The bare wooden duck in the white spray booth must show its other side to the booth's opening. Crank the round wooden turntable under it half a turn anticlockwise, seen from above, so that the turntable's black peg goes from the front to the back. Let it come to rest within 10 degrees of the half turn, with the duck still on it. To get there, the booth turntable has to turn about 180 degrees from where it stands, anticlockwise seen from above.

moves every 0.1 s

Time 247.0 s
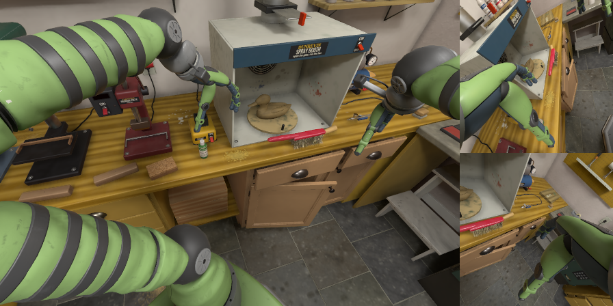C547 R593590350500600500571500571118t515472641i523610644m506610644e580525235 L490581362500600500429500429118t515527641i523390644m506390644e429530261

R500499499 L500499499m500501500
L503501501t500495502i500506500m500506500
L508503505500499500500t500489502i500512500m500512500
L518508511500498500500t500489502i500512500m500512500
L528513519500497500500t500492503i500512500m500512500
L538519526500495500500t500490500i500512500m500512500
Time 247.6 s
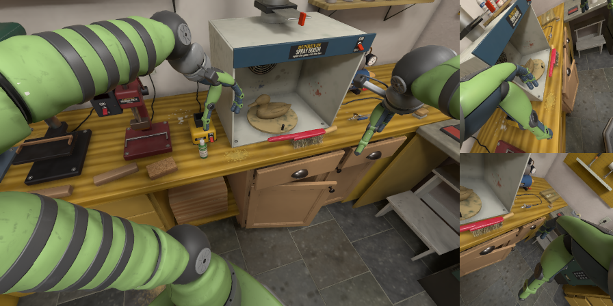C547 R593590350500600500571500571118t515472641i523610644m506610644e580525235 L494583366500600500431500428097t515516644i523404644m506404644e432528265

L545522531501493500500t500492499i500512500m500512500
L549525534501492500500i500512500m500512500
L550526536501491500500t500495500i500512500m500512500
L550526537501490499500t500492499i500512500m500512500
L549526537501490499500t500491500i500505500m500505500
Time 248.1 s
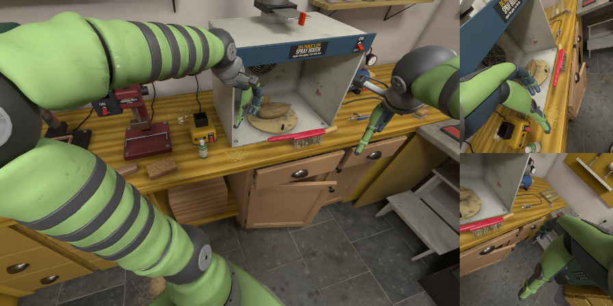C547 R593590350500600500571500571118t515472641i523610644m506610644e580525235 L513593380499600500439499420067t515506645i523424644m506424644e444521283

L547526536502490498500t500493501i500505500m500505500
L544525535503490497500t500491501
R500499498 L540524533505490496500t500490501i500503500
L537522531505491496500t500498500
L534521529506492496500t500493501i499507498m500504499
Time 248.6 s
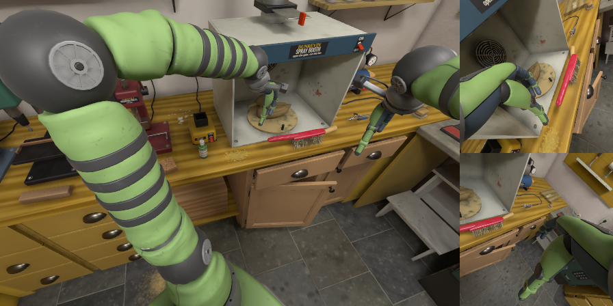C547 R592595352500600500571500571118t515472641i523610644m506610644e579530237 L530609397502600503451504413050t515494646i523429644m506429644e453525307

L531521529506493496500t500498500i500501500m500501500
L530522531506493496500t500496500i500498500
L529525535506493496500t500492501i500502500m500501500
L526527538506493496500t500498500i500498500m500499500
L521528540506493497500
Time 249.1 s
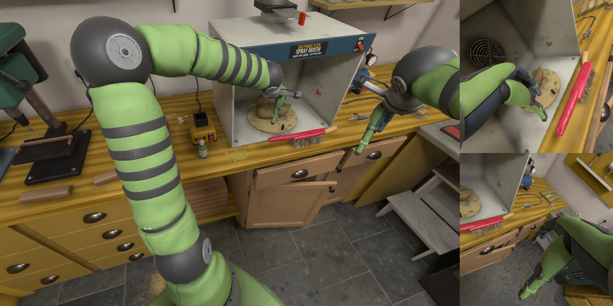C547 R592595352500600500571500571118t515472641i523610644m506610644e579530237 L543619411506599510461512409040t515486647i523432643m506431643e456532329

L514525536505495497500
L507520528504496498500
L502512518
hold
hold
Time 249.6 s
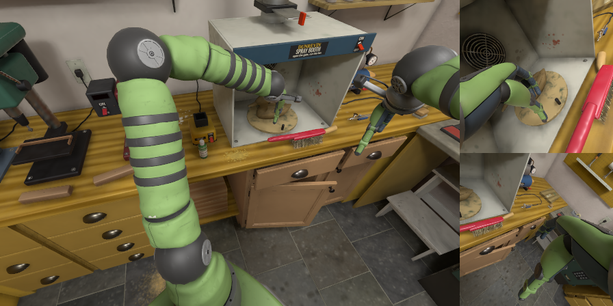C547 R592594352500600500571500571118t515472641i523610644m506610644e579530236 L546627422508599515466517408044t515488646i523429643m506430644e459538341

L500499499501500500500
L500499499
hold
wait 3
L500498498
L500497497
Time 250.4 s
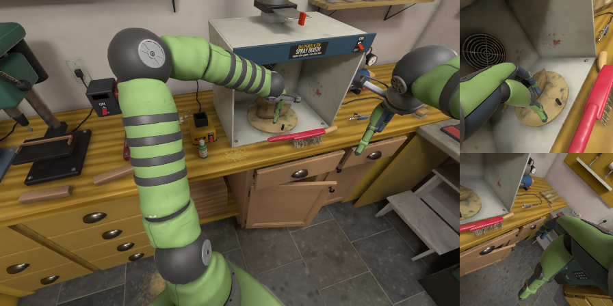C547 R592594352500600500571500571118t515472641i523610644m506610644e579530237 L546627423508598516466518408044t515488646i523429643m506430644e459538341

hold
hold
hold
L500500499t500499500
L501505501t500494500i500505500m500506500
L503512504t500488500i500511500m500512500e501509514
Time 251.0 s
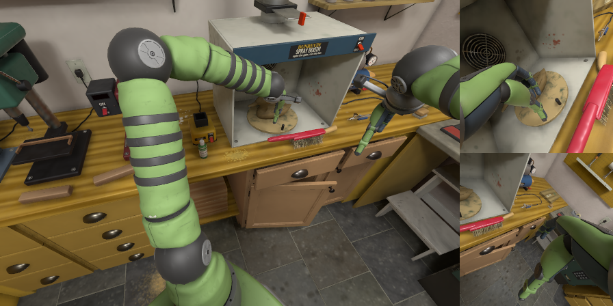C547 R592594352500600500571500571118t515472641i523610644m506610644e579530237 L547628423508598516466518408037t515484647i523432644m506433644e459538341

L505519506i500511500m500511500
L507524507i500504500m500505500
L510526507t499500500i500501500
L513525507t500495500i500503499m500502499
L518519505t500499500i500502500m500501500
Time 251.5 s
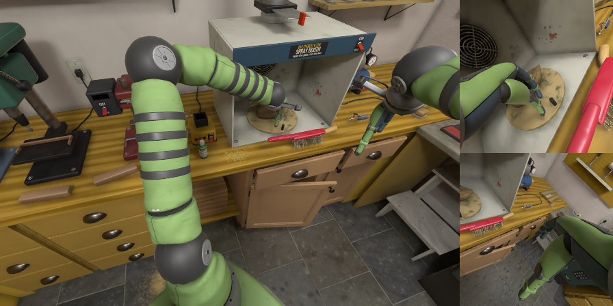C547 R592595352500600500571500571118t515472641i523610644m506610644e579530237 L550638426508598516466517408018t515474647i523441643m506442643e461544349

L524512503t500497500i500501500m500501500
L532505504502495501500t500502500i500501501
L537501508503489502500
L541499515504483502500
L540499521504479502500
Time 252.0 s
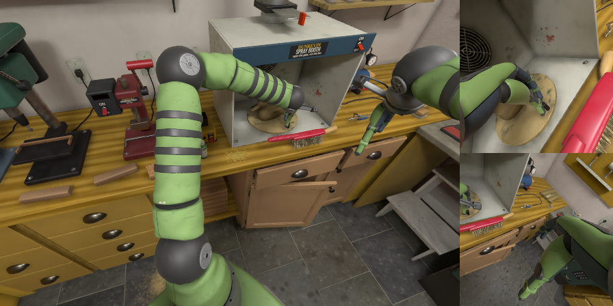C547 R592595352500600500571500571118t515472641i523610644m506610644e579530237 L563640430504598519477519405018t515475647i523443644m506442643e471551358

L537498528505477501500
L533498532505477501500e553535522
L526498537505477500500e550537520
L520499541504478500500
L513499544504479499500
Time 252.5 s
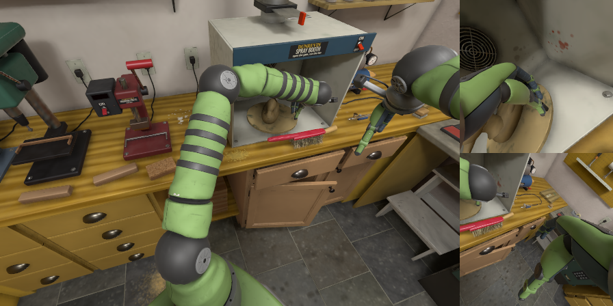C547 R592594352500600500571500571118t515472641i523610644m506610644e579530236 L575640445496597524508524403018t515476647i523443644m506442643e491564367

L506499546504480498500
L498499547504481498500
L491498546504481498500
L483498545504481498500
L477498542503481498500
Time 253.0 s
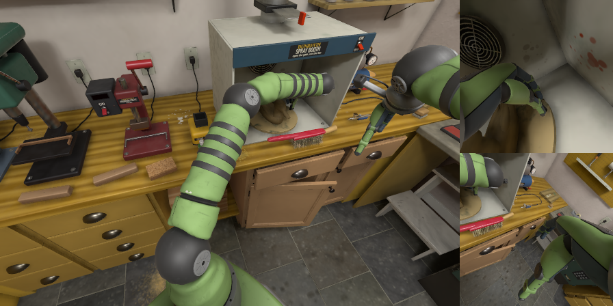C547 R592594352500600500571500571118t515472641i523610644m506610644e579530236 L572640465492596526535528410019t515476647i523443644m506442643e506578370

L470499538503481498500
L466499534502481498500
L461498528502480499500
L458498523501480499500
L457498515501482500500
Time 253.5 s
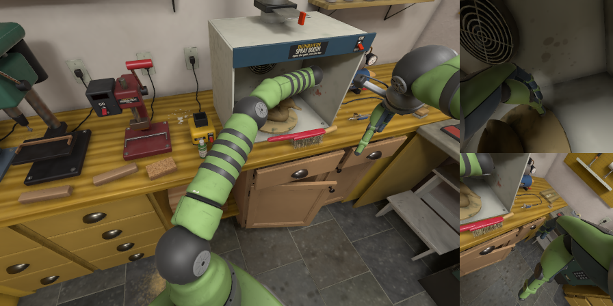C547 R592594352500600500571500571118t515472641i523610644m506610644e579530236 L557640478487596525559528424019t515476647i523443644m506442643e513589372

L459499509500483500500
L464498503499486501500
L471499500499488501500
L478499498499491501500
L484499497499493501500
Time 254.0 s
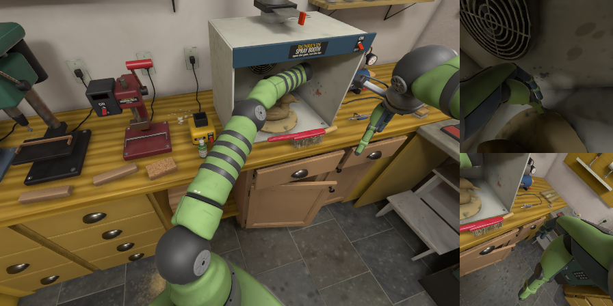C547 R592594352500600500571500571118t515472641i523610644m506610644e579530236 L544640479482596521571528435019t515476647i523443644m506442643e512593374

L490499497
hold
hold
hold
hold
L501493497501500501500t500506500i500494500m500494500
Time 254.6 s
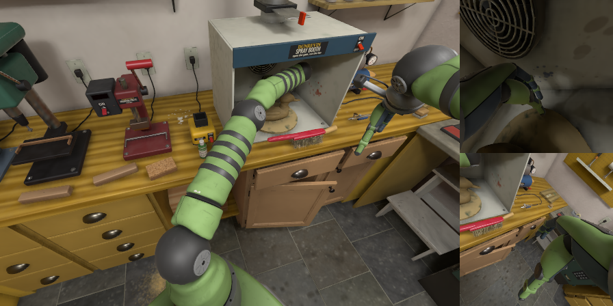C547 R592594352500600500571500571118t515472641i523610644m506610644e579530236 L542640479481596520573528437019t515476647i523443644m506442643e512593374

L503488496503500503500t500511500i500488500m500489500e502499498
L505480492506500506500t500516499i500484500m500485500e502492497
L506475488509500510500t500517499i500483500m500483501e502487495
L505472483512500513500t500518498i500483500m500483500
L504472479513501515500m500488500
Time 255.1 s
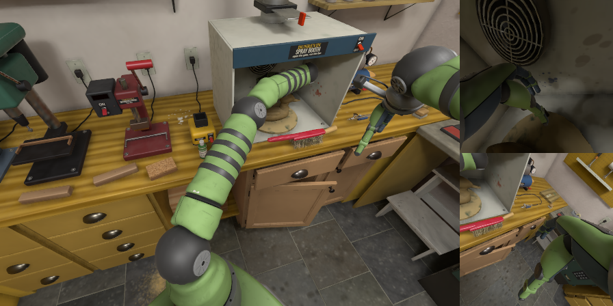C547 R592595352500600500571500571118t515472641i523610644m506610644e579530236 L544633476472592528569540440063t515497646i523420644m506420644e512589372

L503474475514502515500
L501476472513503514500
L499477469510505511500
L497479466507506507500
L495480463504507504500
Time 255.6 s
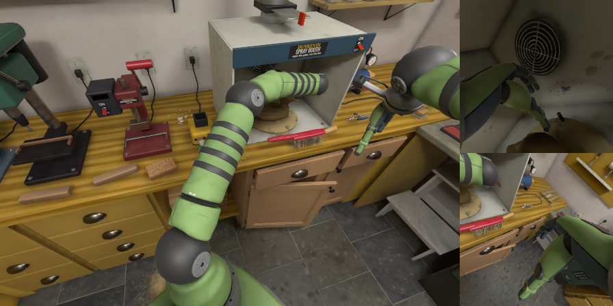C547 R592595352500600500571500571118t515472641i523610644m506610644e579530236 L543623466459579545558561445075t515504644i523414644m506414644e507574368

L495481459502508502500
L495482456500510501500
L494484453499511500500
L494486450499512500500e465462478
L494488448499513500500
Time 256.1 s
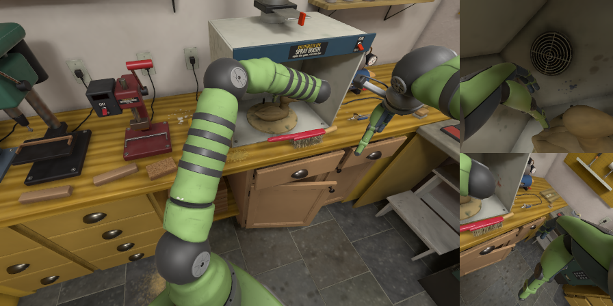C547 R592595352500600500571500571118t515472641i523610644m506610644e579530236 L542617452463578551549563440075t515504644i523414644m506414644e494556360

L495489444500515500500
L495490441500516500500
L496491438500516500500
L498492436499516500500
L500494435499515500500
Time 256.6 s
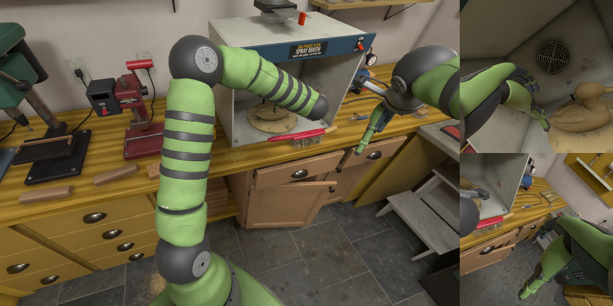C547 R592594352500600500571500571118t515472641i523610644m506610644e579530237 L541612427477578559533563430075t515504644i523414644m506414644e480542347

L502495435499514500500
L504497438499512500500
L505498444499510500500
L506498455500508500500
L505499468
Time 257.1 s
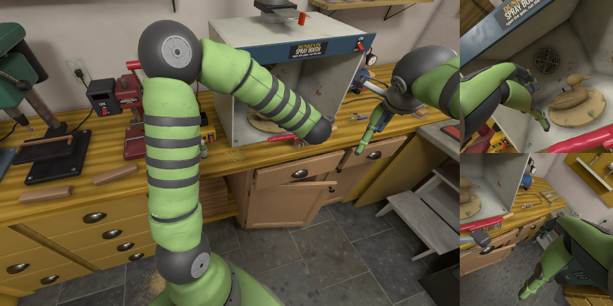C547 R592594352500600500571500571118t515472641i523610644m506610644e579530237 L543611403487578561521562425075t515504644i523414644m506414644e474534336

L503499482
L502499491499501500500
hold
hold
hold
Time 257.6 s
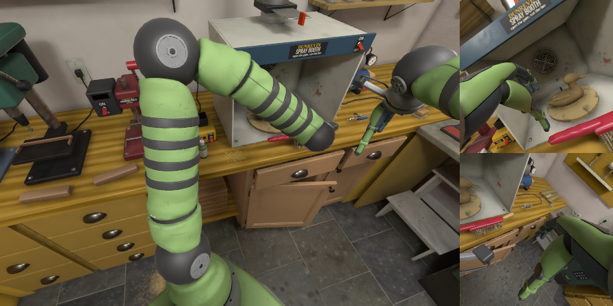C547 R592595352500600500571500571118t515472641i523610644m506610644e579530237 L544611399489578561519562424075t515504644i523414644m506414644e473533335

hold
hold
hold
hold
hold
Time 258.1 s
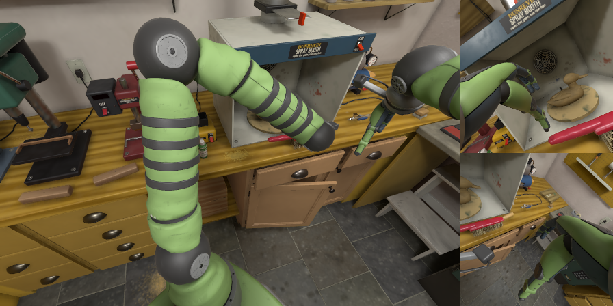C547 R592595352500600500571500571118t515472641i523610644m506610644e579530237 L544611399489578561519562424075t515504644i523414644m506414644e473533335

hold
hold
hold
hold
hold
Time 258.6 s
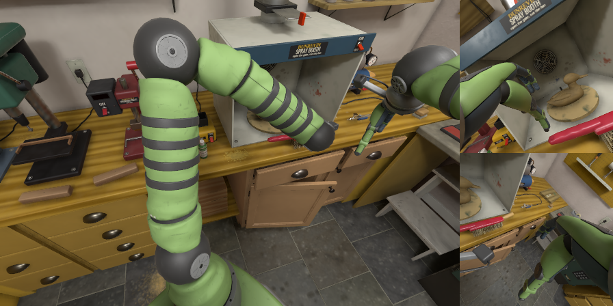C547 R592595352500600500571500571118t515472641i523610644m506610644e579530237 L544611399489578561519562424075t515504644i523414644m506414644e473533335

done
